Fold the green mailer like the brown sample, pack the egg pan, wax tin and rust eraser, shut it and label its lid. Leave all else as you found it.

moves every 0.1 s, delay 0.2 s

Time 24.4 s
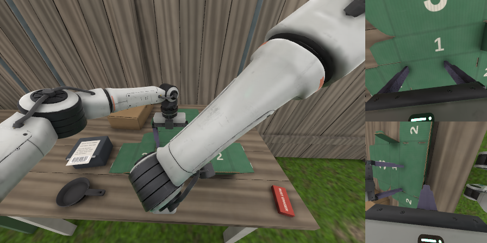C539 R491604307499587549501549413000e546494285 L487618349500599489600500500120e436538304

R501515526e496510506
R500516521e496511507
R500515517e501516511
R500515513e504518512
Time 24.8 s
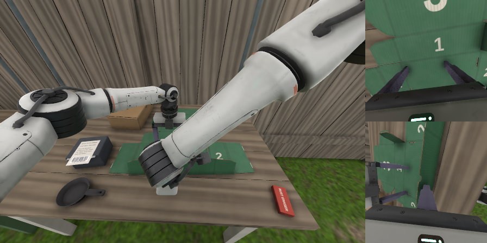C539 R491608318499587550500550413000e546498288 L487619349500599489600500500120e436538304

R501514510e504518511
R501513507
R501513506
hold
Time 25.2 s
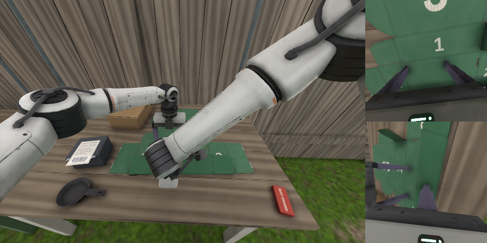C539 R491612322499586551500551414000e547504292 L487619349500599489600500500120e436538304

hold
hold
hold
hold
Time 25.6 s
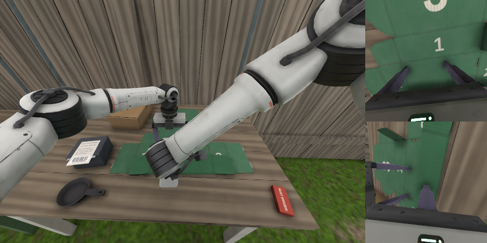C539 R491612323499586551500551414000e547504292 L487619350500599489600500500120e436538304

hold
hold
hold
hold
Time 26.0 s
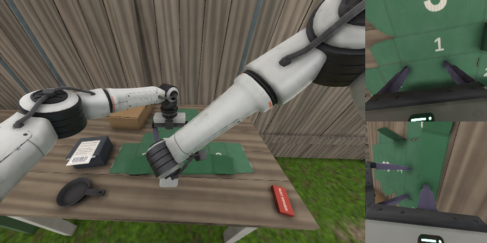C539 R491613323499586551500551414000e547504292 L487619349500599489600500500120e436538304

hold
hold
hold
hold
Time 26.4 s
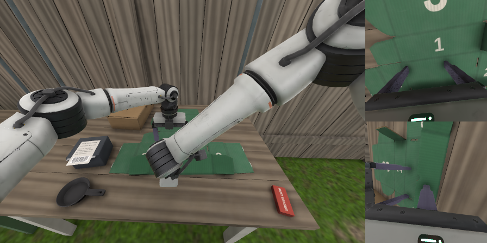C539 R491613323499586551500551414000e547504292 L487619349500599489600500500120e436538304

hold
hold
hold
hold
